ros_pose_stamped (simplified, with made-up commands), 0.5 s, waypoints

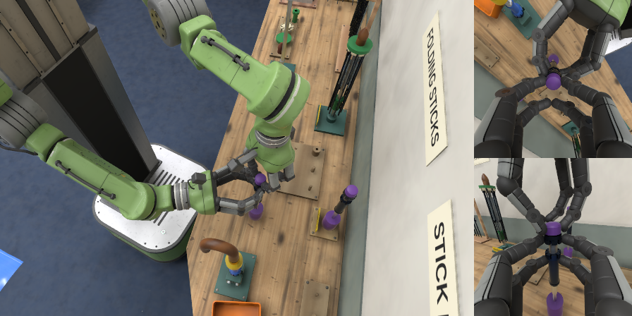R 514 -42 177, 80 61 -4, 61 -80 0, 23, tips 18 -19 146, 18 20 146, -18 15 145, -18 -15 145. L 528 -23 219, 0 1 -100, -88 47 0, 18, tips 19 17 146, 18 -17 146, -18 -10 142, -18 5 142. Base. Camera 633 -322 832, -26 43 -87, 88 48 -2
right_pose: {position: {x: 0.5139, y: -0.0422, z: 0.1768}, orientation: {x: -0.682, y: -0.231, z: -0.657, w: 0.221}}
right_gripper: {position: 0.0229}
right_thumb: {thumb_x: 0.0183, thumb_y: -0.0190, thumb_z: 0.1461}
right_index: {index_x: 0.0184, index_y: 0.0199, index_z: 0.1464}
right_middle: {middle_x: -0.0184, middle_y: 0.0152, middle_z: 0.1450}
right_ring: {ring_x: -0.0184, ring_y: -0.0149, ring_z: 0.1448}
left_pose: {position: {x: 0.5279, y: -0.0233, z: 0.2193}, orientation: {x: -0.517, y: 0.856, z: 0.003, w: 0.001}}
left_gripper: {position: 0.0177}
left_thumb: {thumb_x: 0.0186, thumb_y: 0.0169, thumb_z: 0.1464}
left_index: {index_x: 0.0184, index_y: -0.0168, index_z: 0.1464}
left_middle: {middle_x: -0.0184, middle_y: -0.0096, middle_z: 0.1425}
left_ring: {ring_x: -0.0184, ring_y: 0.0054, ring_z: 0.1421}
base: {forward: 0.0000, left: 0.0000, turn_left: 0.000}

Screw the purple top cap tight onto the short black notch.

right_pose: {position: {x: 0.5133, y: -0.0420, z: 0.1772}, orientation: {x: -0.682, y: -0.231, z: -0.658, w: 0.221}}
right_gripper: {position: 0.0081}
right_thumb: {thumb_x: 0.0183, thumb_y: -0.0102, thumb_z: 0.1429}
right_index: {index_x: 0.0184, index_y: 0.0060, index_z: 0.1415}
right_middle: {middle_x: -0.0184, middle_y: 0.0090, middle_z: 0.1431}
right_ring: {ring_x: -0.0184, ring_y: -0.0092, ring_z: 0.1429}
left_pose: {position: {x: 0.5375, y: -0.0409, z: 0.2193}, orientation: {x: 0.050, y: 0.999, z: 0.004, w: 0.001}}
left_gripper: {position: 0.0035}
left_thumb: {thumb_x: 0.0184, thumb_y: 0.0079, thumb_z: 0.1432}
left_index: {index_x: 0.0184, index_y: -0.0052, index_z: 0.1421}
left_middle: {middle_x: -0.0184, middle_y: -0.0096, middle_z: 0.1424}
left_ring: {ring_x: -0.0184, ring_y: 0.0052, ring_z: 0.1419}
base: {forward: -0.0003, left: 0.0003, turn_left: 0.000}
